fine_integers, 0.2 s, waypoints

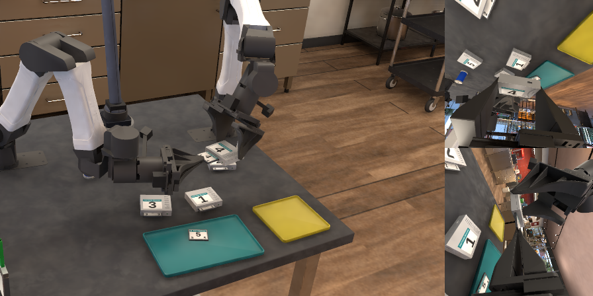R 349 84 121, 27 96 0, -1 0 100, 2. L 338 172 130, 14 -48 -87, 96 28 0, 69. Camera 1405 -461 857, -75 43 -51, 44 89 11
34882,8429,12143,2777,20751,20714,209,33773,17152,12959,16144,21570,-4315,6910

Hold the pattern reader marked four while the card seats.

34710,8406,12135,2663,20815,20745,0,33724,17007,12942,16457,21320,-4304,6417
